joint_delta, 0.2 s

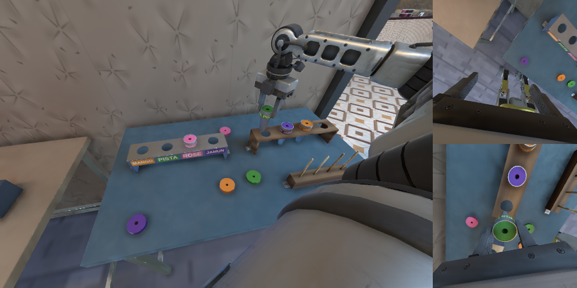R joints 107 85 -104 101 -88 93 -79, 377 -453 190, 0 0 -100, -99 -10 0, 45. L joints 131 49 -101 112 122 -98 63, 357 188 352, 0 0 -100, 0 -100 0, 110. Torso joints 440. Base. Head -35 46. Camera 106 -47 494, 57 -40 -72, -57 -82 0

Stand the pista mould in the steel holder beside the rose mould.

R568426430514535486581490 L501500500498501499499500 T499 B500500500
